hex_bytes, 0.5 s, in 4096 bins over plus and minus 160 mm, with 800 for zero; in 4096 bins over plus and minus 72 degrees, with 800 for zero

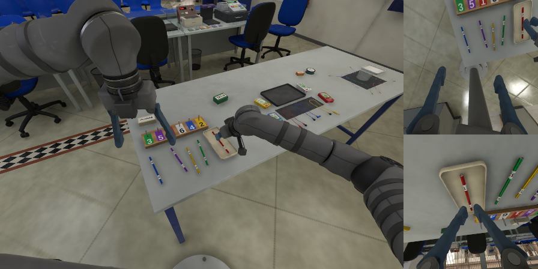R 88 567 517, -25 83 50, -89 0 -45, 17. L -148 335 290, 0 100 0, 100 0 6, 124. Camera 626, 0 73 68, 100 0 0

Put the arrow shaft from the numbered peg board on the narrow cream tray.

74080451A8007FD803869800800800800800800000
